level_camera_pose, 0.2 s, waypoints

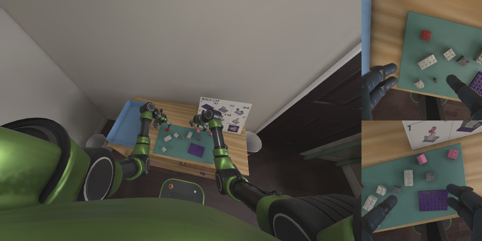R 132 811 436, 4 99 10, 95 0 -32, 77, tips 0 -48 146, 12 47 147, -12 46 147. L -141 842 456, 0 100 0, 100 0 -6, 78, tips 0 48 146, 12 -47 147, -12 -47 147. Base. Camera 1031, 0 85 52, 100 0 0
R533703359504599510595500468077t500500500i500500500m500500500 L465710364500600500600500494078t500500500i500500500m500500500 B500500500

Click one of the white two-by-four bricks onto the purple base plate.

R521714365501600502593500462054t500510500i500491500m500491500 L465710364500600500600500494056t500490499i500508499m500508499 B501500500
